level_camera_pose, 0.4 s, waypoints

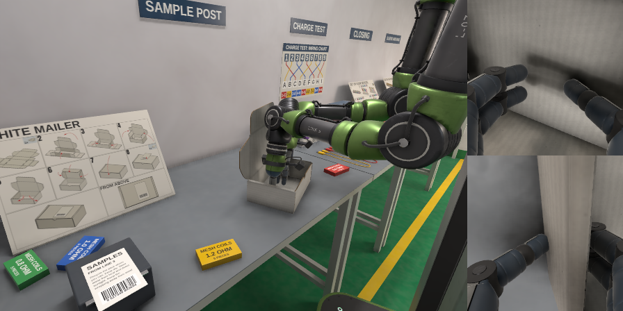R 204 407 879, -7 99 -15, -45 -17 -88, 10, tips 0 -3 143, 12 23 145, -12 23 146. L 150 401 741, 18 91 37, -42 41 -81, 33, tips 0 26 146, 12 -24 146, -12 -24 146. Base. Camera 432, 0 37 93, 100 0 0
R551602470493599485455483412010t500500500i500500500m500500500 L537600435518591537458541419033t500500500i500500500m500500500 B500500500

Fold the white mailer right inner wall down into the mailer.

R551602470493599487455485412000t500519489i500485495m500487495 L538601435519590538458543420038t500504502m500500499
